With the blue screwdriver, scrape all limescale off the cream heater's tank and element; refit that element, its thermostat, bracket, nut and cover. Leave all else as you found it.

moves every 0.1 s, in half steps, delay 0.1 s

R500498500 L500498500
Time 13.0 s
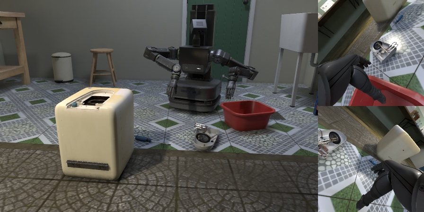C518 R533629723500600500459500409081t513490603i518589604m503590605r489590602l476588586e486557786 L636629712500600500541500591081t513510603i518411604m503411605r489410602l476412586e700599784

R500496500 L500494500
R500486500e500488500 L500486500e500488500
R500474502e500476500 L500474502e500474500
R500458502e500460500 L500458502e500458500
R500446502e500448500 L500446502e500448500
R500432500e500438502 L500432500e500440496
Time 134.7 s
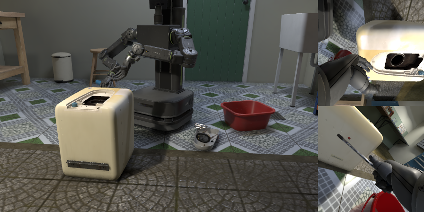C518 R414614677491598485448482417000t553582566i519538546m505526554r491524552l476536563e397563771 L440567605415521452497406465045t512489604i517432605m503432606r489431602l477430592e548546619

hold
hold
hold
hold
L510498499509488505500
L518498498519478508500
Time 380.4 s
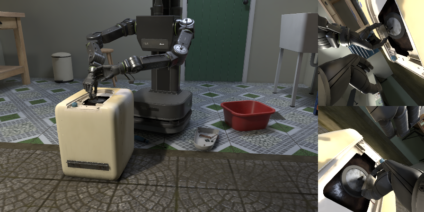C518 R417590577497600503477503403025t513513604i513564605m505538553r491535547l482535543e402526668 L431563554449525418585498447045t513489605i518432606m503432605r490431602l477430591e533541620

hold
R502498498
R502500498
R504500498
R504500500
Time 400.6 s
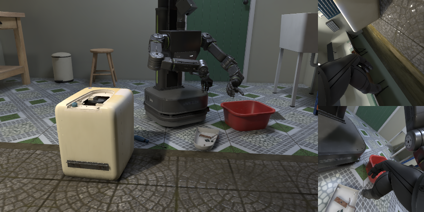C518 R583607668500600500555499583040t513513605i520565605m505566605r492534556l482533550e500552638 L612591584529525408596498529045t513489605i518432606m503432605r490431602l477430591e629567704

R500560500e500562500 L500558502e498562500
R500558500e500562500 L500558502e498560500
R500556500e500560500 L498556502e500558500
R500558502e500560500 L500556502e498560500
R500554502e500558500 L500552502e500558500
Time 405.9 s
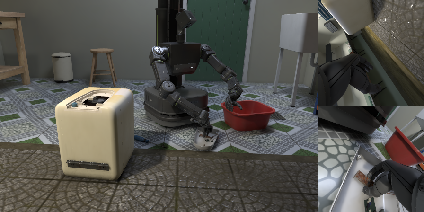C518 R587686659500600500554500584024t513521605i520558605m505558605r492533556l482533550e517603657 L612610585529525408596498529045t513489605i518432606m503432605r490431602l477430591e631588704

Rt500506498i499497499m500497499r500500499l501500499
Rt501511497i499495499m500495498r500500497l501500498
Rt501515495i499492498m500493497
Rt501513496m500493498l501500498
Rt501511497m500495498r500500498l500500498
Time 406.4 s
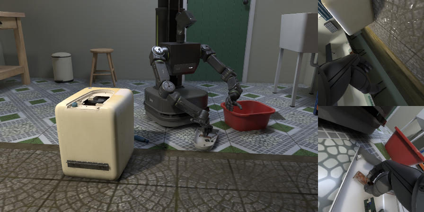C518 R587686659500600500554500584016t513526603i520555605m505555604r492533553l483533549e517602657 L612610585529525408596498529045t513489605i518432606m503432605r490431602l477430591e631588704

Rt500503500i500498500m500499500r500500498l500500498
Rr500500498l500500498
Ri500498500r500501498l500501499
Rt500502500i500497499m500498500l500501499
Rt500503500i500496499
hold
R498502500r500501499l500500499
R498490500t500501500i499498500e499490490
R498472500t499499500i499499500m500499500e490482481
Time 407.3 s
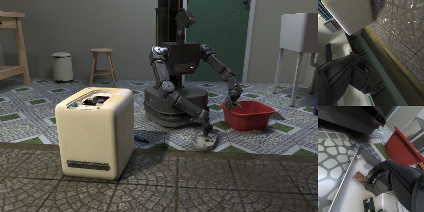C518 R587685659500600500554500584011t513529604i520553605m506553604r492534550l482534545e517602656 L612610585529525408596498529045t513489605i518432606m503432605r490431602l477430591e631588704

R500446500t499498500r500500501l500500501
R500420500t499495501i500502500m500502501r500499506l500499505
R500406502
R500402502
R500426502
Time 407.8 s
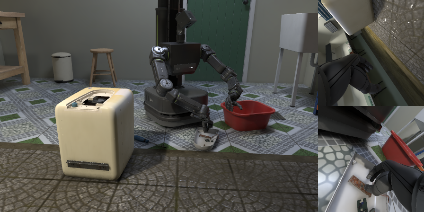C518 R587675659500600500554500584015t512526604i519553605m506554605r492534554l482533549e513597651 L612610585529525408596498529045t513489605i518432606m503432605r490431602l477430591e631588704

R498456502
R498480500
hold
hold
hold
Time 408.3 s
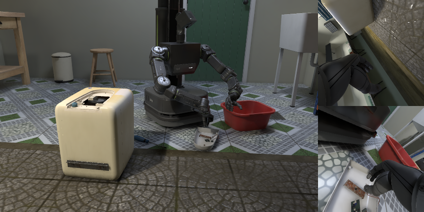C518 R587666659500600500554500584017t512525605i520554605m506554605r492534555l482533550e510593647 L612610585529525408596498529045t513489605i518432606m503432605r490431602l477430591e631588704

hold
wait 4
R500538502t500498500i500502500m500502500
R500574502t500492500i500508500m500507500
R500594502t500490500i500510500m500509500e536542536
R500586502498500502500
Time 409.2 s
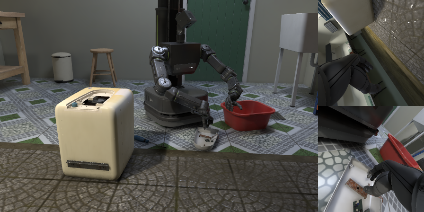C518 R587672659500600501554499584025t512521605i520558605m506558605r492534555l482533550e511595649 L612610585529525408596498529045t513489605i518432606m503432605r490431602l477430591e631588704

R500568502
R500554502
R500542500
R500534500
R500526500
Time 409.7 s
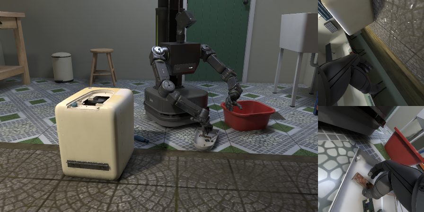C518 R587685659499600500554500584037t512515605i520564605m506564605r492534555l482533550e517601655 L612610585529525408596498529045t513489605i518432606m503432605r490431602l477430591e631588704

R500520500
hold
R500506500
hold
Rt501501500
Ri500499501m499501501
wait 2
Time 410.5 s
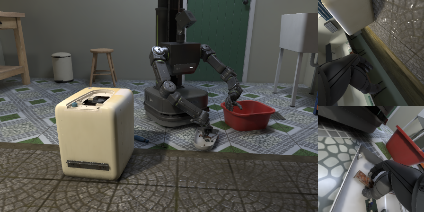C518 R587688659499600500554501584037t512515605i520564605m506563605r492534555l482533550e519603657 L612610585529525408596498529045t513489605i518432606m503432605r490431602l477430591e631588704

hold
Ri501499500
hold
hold
R498500502t499500500
R498494502
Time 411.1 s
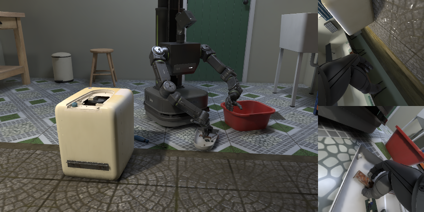C518 R587687659500600500554500584036t513515605i520564606m505563605r492534555l482533550e519603657 L612610585529525408596498529045t513489605i518432606m503432605r490431602l477430591e631588704

hold
Ri500500499
R500494500
Ri499501500
Rm500500499
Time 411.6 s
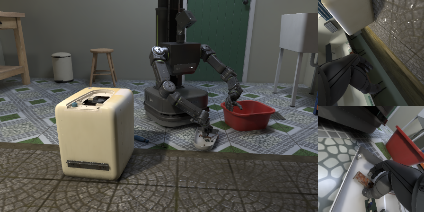C518 R587687660499600500554501584036t512515605i520563605m505564606r492534555l482533550e518602657 L612610585529525408596498529045t513489605i518432606m503432605r490431602l477430591e631588704

hold
Rt500503500i500497500m500496500
Rt500509500i500492500m500491500
Rt500503500i500498500m500499500
Rt501508499i500496499m500498499r500500499l501500499
Rt500503500i500496500m500496500r499500500l501500500
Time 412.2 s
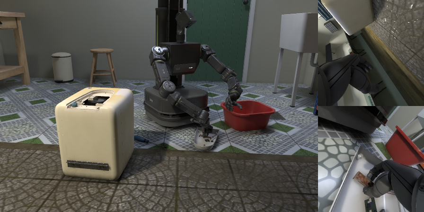C518 R587687659499600500554501584025t512521605i520559606m505558605r492534555l482533550e518602656 L612610585529525408596498529045t513489605i518432606m503432605r490431602l477430591e631588704

Rt500504500m500496500
Rt500502500i500496500m500496500r500500501l500500501
Ri500499499m500500499
Rt501508498i499498499m500497499r500500499l500500499
Rt501514496i499495499m500495498r500500497l500500498
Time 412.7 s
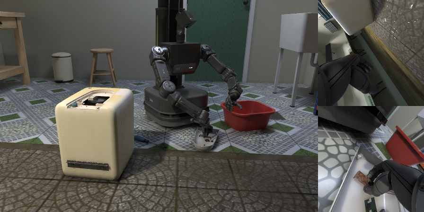C518 R587687659499600500554501584020t513523605i520555605m505556605r492534556l482533550e518602656 L612610585529525408596498529045t513489605i518432606m503432605r490431602l477430591e631588704

Rt501514495i499494498m500494498l501500498
Rt501513496i499492498m500493498l501500498
Rr500500498l501500498
Rr500500498
Rt501513496r500500498l500500498
hold
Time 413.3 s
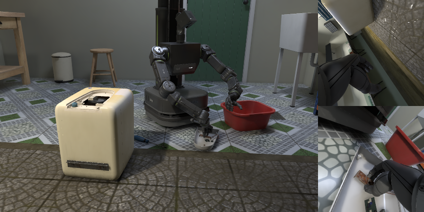C518 R587687659499600500554501584018t513525604i519555605m505555605r492534551l483533546e518602657 L612610585529525408596498529045t513489605i518432606m503432605r490431602l477430591e631588704

Rr500500498l500500498
hold
hold
Rr500501498l500501499
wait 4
R500484500i500493498r499501499l500501499
R500466500
R500440500
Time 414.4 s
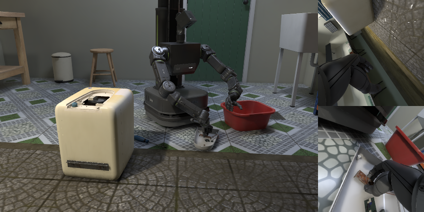C518 R587686660499600500554501584018t513525604i520555605m505555605r492535548l482534543e518602656 L612610585529525408596498529045t513489605i518432606m503432605r490431602l477430591e631588704

R500422500
R500406500e467454456
R500402502e469452458
R500424502e477462469
Re488478484
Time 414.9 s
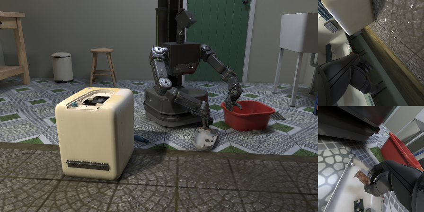C518 R587670659499600499554501584018t513525604i520555605m505556605r491535547l482535543e512595649 L612610585529525408596498529045t513489605i518432606m503432605r490431602l477430591e631588704

R498480500
hold
hold
hold
hold
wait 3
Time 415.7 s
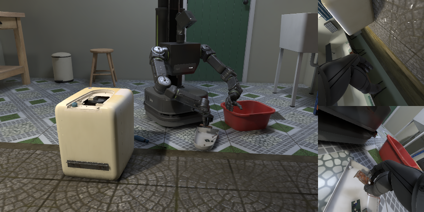C518 R587667659499600500554501584018t513525604i520555605m505556605r491535547l482535543e510592647 L612610585529525408596498529045t513489605i518432606m503432605r490431602l477430591e631588704

hold
R469502490
R436504481500504500500
R406506473
R395508470500506500500
R391510469500506500500e404488497
R391510467500508500500e407484499
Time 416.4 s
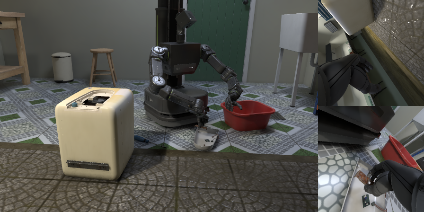C518 R576668656500600499556501583018t513525604i520555605m505556605r491535547l482535543e499592646 L612610585529525408596498529045t513489605i518432606m503432605r490431602l477430591e631588704

R391508467500508500500
R389508467
R389508467502506500500
R391508467500506500500
R395510468500506500500
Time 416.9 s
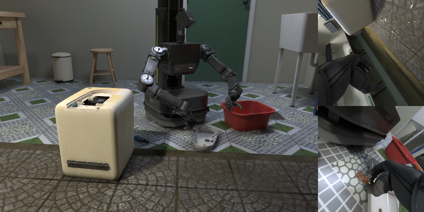C518 R554670650500600499560500580018t513525604i520555605m505556605r491535547l482535543e482589647 L612610585529525408596498529045t513489605i518432606m503432605r490431602l477430591e631588704

R401514470500506502500
R418526476500506502500
R438538483e481504512
R463552490e503516508
R481560494
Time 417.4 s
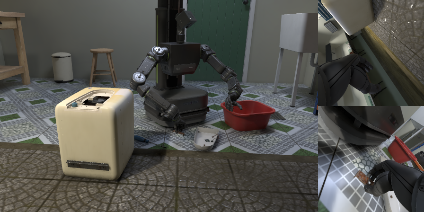C518 R537673644500600500563500578018t513525604i520555605m505556605r491535547l482535543e470587651 L612610585529525408596498529045t513489605i518432606m503432605r490431602l477430591e631588704

R492560497
R498556500
R500546500
R500534500
R500520500
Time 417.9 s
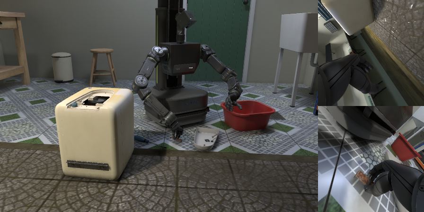C518 R534685643500600500563500578018t513525604i520555605m505556605r491535547l482535543e474593652 L612610585529525408596498529045t513489605i518432606m503432605r490431602l477430591e631588704

hold
hold
hold
hold
hold
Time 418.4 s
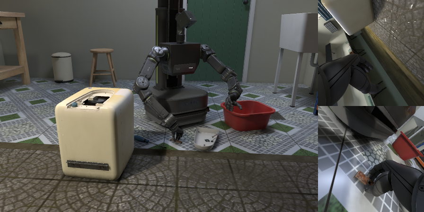C518 R534687643500600500563501578018t513525604i520555605m505555605r491535547l482535543e476595653 L612610585529525408596498529045t513489605i518432606m503432605r490431602l477430591e631588704

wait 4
Rt501507498i499496499m500496498
Rt500501500i500499500m500499500
Rt500499500i500501500m500501500
Rt500499500i500502500m500502500
Rt500499500i500503500m500503500
Rt500498500i500503500m500503500
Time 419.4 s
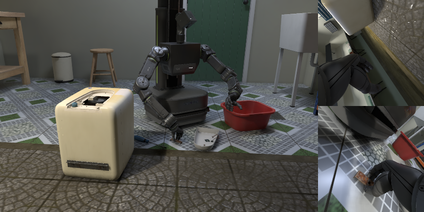C518 R534687643500600500563501578021t513523604i520557605m505557605r491535547l482535543e476594653 L612610585529525408596498529045t513489605i518432606m503432605r490431602l477430591e631588704

Rt500494500i500505500m500505500r500499502l500499502
Rt500494500r500499505l500499503
Rt500495500l501498504
Rl501499504
Rr500500502l500500503
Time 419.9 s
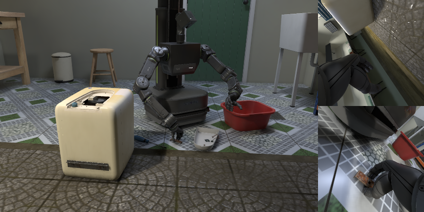C518 R534687643499600500563501578033t513517604i520562605m505562605r491534552l482533546e476594653 L612610585529525408596498529045t513489605i518432606m503432605r490431602l477430591e631588704

Rr500500502l500500502
hold
Rr500500502l500500501
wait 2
R500482500500502500500l501500501
R500464500500504500500
R500446500500516500500
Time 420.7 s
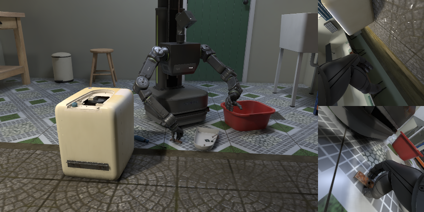C518 R534686643500600500563501577033t513517604i520562605m505562605r491534555l482533550e475594653 L612610585529525408596498529045t513489605i518432606m503432605r490431602l477430591e631588704

R502440500500526500500
R500442500500538500500
R502448500500544498500e451462504
R500460502500548498500e457466505
R500472502500548498500
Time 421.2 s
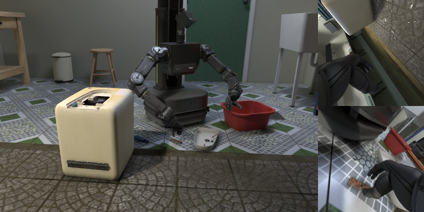C518 R534676643499600499578501563033t513517604i520562605m505562605r491534555l482533550e467588653 L612610585529525408596498529045t513489605i518432606m503432605r490431602l477430591e631588704

R500484500500548500500
R500490500500550500500
R502494500500550500500
R500496500500550500500
R500496500500550500500
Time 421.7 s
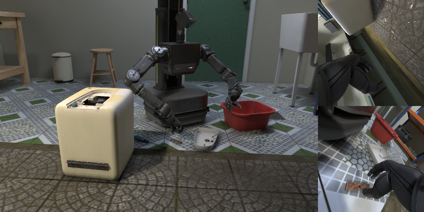C518 R534673643499600500594501534033t513517604i520562605m505562605r491534555l482533550e461583654 L612610585529525408596498529045t513489605i518432606m503432605r490431602l477430591e631588704

R500496502500550500500
R500494500498550498500
R502494502500550498500
R502494502500548498500
R504494504500548498500
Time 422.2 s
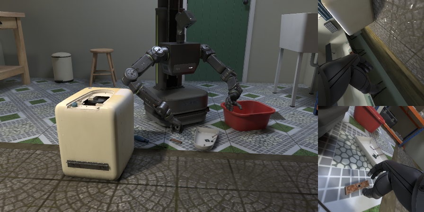C518 R534673643499600500600501502033t513517604i520562605m505562605r491534555l482533550e457581655 L612610585529525408596498529045t513489605i518432606m503432605r490431602l477430591e631588704

R502496502500550500500
R502496500498550500500
R500496498498552500500
R500494498498552500500
R498494498498552500500
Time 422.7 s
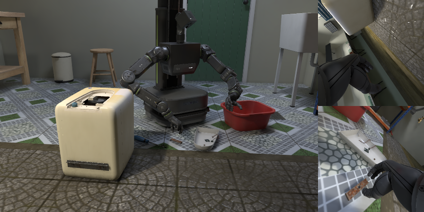C518 R535672644499600500595501470033t513517604i520562605m505562605r491534555l482533550e453587663 L612610585529525408596498529045t513489605i518432606m503432605r490431602l477430591e631588704

R500494498498550500500
R500496498498550500500
R500496498498548500500
R500496500498536500500
hold
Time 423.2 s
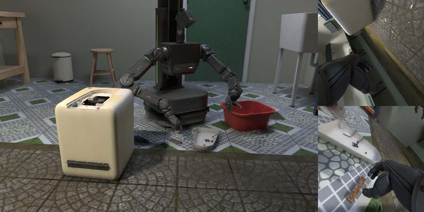C518 R535672643499600500580501440033t513517604i520562605m505562605r491534555l482533550e451593671 L612610585529525408596498529045t513489605i518432606m503432605r490431602l477430591e631588704

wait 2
R500500500
hold
Rt500499500i500501500
Rt500494501i500508500m500503500r500499501
Rt500479500i499524497m500516499r500501513l500499503
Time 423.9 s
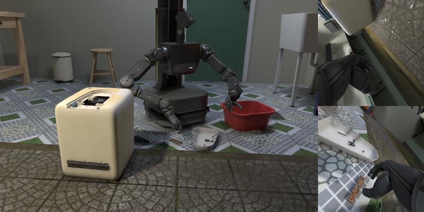C518 R535672643499600500576500436034t513516604i520563605m505562605r491534555l482533550e451595673 L612610585529525408596498529045t513489605i518432606m503432605r490431602l477430591e631588704

Rt500464494i498535492m499530496r498521536l499505524
Rt500461486i498539485m498541488r496556539l495532538
Rt498471485r496570522l492567521
Ri499514491r500554501l492565501
Rt500493493m500509494r502526493l494544482
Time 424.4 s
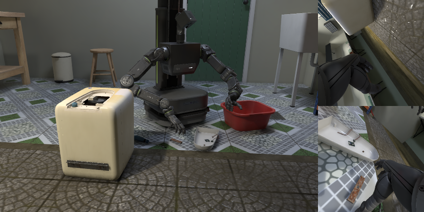C518 R535672643499600500576500436081t512473594i518607592m504605595r488591597l476577589e451595673 L612610585529525408596498529045t513489605i518432606m503432605r490431602l477430591e631588704

Rt502497497r502513493l500515486
hold
Rm500501499l501503496
hold
hold
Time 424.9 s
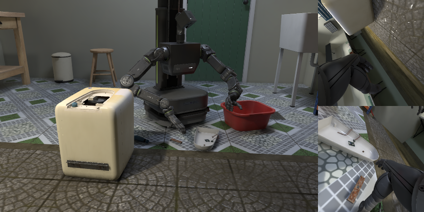C518 R535672643499600500576500436081t513469589i518610590m504611591r490610588l475604572e451595673 L612610585529525408596498529045t513489605i518432606m503432605r490431602l477430591e631588704

hold
R500534500500498498500t500502502i500498502m500498502r500498502l501497503
R502568500500496498500t500508506i500492506m500492506r500492506l502493508e524530505
R500582500t500512509i500488509m500488509r500488509l502489511
R502572502i500487509m500488509r500488509l501495505
R500556500500498500500t500507505i500495504m500496504r500495503l500495504
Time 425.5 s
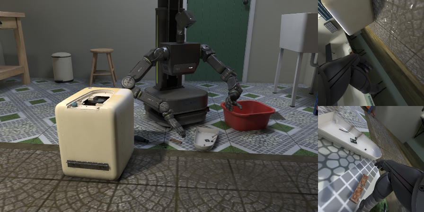C518 R535679643500600500577500437081t513475594i518604595m504604596r490604593l476598578e453599673 L612610585529525408596498529045t513489605i518432606m503432605r490431602l477430591e631588704

R500544502i500496503m500495503r500496503
R500530502t500503501i500498501r500498501
Rt500504502i500492503m500495502
Rt500495497i500499500m500499500
Rt500499500i500501500
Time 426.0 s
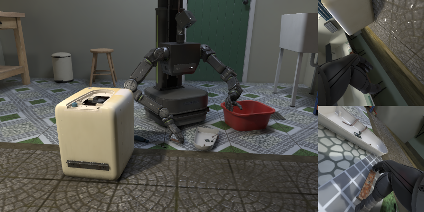C518 R535688644500600500578500437081t513483600i518594601m504596602r490596599l476593582e456603675 L612610585529525408596498529045t513489605i518432606m503432605r490431602l477430591e631588704

Rt500509503i500497502m500497501
Rt500527507i499487504m500492502
Rt500501500i500498501m500498502r500497502l500498502
Rt500499501i500498502m500495503r500491504l500493505
Rt500491497i500504499m500499502r500489503l501491506
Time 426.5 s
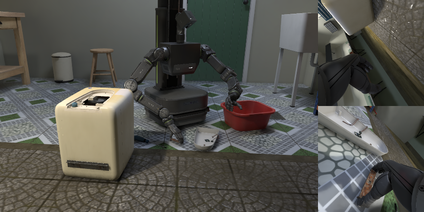C518 R535688644500600500578500437081t513494603i517589603m504590603r490596599l476593582e456603675 L612610585529525408596498529045t513489605i518432606m503432605r490431602l477430591e631588704

Rm500496501r500495502l501494504
Rm500495500r500496500
Rt500508503i500496502m500498501l500499501
Rt500515505i500491503m500497501
Rt500500501i500497501m500499500
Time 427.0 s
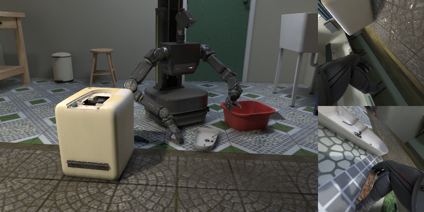C518 R535688644500600500578500437081t513486601i517592603m504586605r490585602l477585587e456603675 L612610585529525408596498529045t513489605i518432606m503432605r490431602l477430591e631588704

Rt500495498i500496501m500501499
Rt500502500i500499500m500499500r500499500l500499500
Rt500513503i500494502m500495500r499500500l500501500
Rt500523505i500490502m500492500r500497500l500498501
Rt500520505i500489503r500495500l500497502
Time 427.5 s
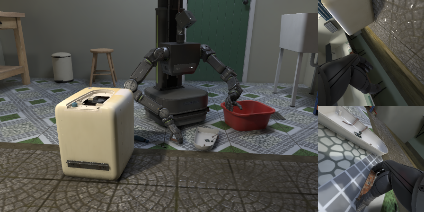C518 R535688644500600500578500437081t513489602i517587605m504586605r490584602l477584588e456603675 L612610585529525408596498529045t513489605i518432606m503432605r490431602l477430591e631588704

hold
Rm500493501
hold
hold
R500488500
R500476500
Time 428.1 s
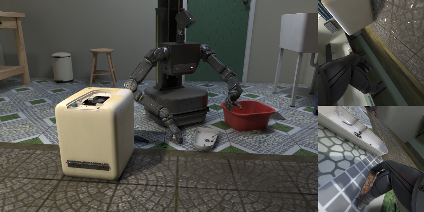C518 R535688644500600500578500437081t512491603i518586605m504586606r490580602l477581590e456603675 L612610585529525408596498529045t513489605i518432606m503432605r490431602l477430591e631588704

R500454498
R500436498
R500418500t501512501m500496499r500499500l500499501
R500410500t500488497i500507498m500505499r500505500l500504498
R500428502
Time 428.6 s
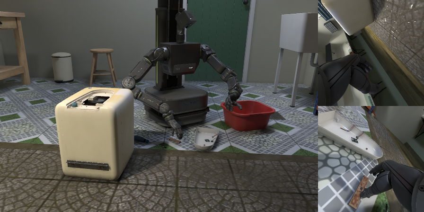C518 R535678643500600500578500437055t513509607i517576608m504578605r490579602l477580590e453598673 L612610585529525408596498529045t513489605i518432606m503432605r490431602l477430591e631588704

Rr500505500
Rt500494499i500503499
hold
hold
hold
hold
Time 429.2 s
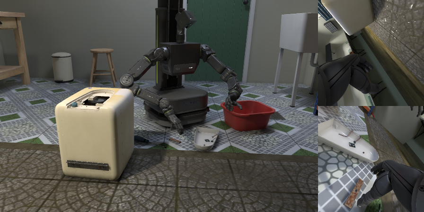C518 R535671644500600500578500437078t513494605i517584605m504584605r490585602l477584588e450594672 L612610585529525408596498529045t513489605i518432606m503432605r490431602l477430591e631588704

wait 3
R500504502r500501500
R493532505498498500500t500495499i500506499m500506500r500506500l500504497
R489562509t500490495i500511495m500511497r500511497l500508495
R487576511498498498500i500510496l500508495
R489570509498498498500t500493497l500506496
R491556505t500497499
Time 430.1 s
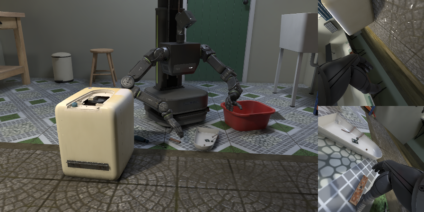C518 R533679645501600500578499438081t513485600i518594601m504594603r490595600l476592583e451597674 L612610585529525408596498529045t513489605i518432606m503432605r490431602l477430591e631588704

R496542504
R498534502
R498528500t500500499
R500520500
hold
